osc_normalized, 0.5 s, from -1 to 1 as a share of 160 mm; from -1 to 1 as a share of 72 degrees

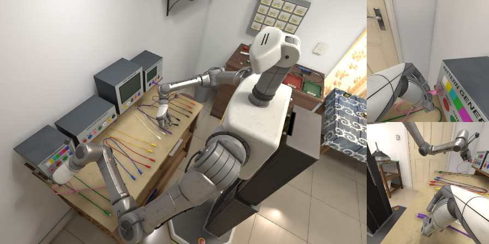R 437 -150 788, -55 7 -83, 0 100 8, 6, tips 17 35 122, 18 68 124, 7 46 80, -11 43 71. L 675 424 878, 60 -5 -80, 3 -100 9, 0, tips 18 -39 122, 19 -61 124, 7 -48 68, -11 -46 61. Base. Camera 97 532 1744, 22 -61 -76, -87 -48 13

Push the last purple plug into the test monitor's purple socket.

[0.000, 0.000, 0.000, 0.000, 0.000, 0.000, 0.89, 0.000, 0.000, 0.000, 0.000, 0.000, 0.000, 0.000, 0.000, 0.000, 0.000, 0.000, 0.000, 0.051, 0.004, 0.003, -0.001, -0.003, 0.000, 1.00, 0.000, 0.000, 0.000, 0.000, 0.000, 0.000, 0.000, 0.000, 0.000, 0.000, 0.000, 0.000, 0.000, 0.000, 0.000]
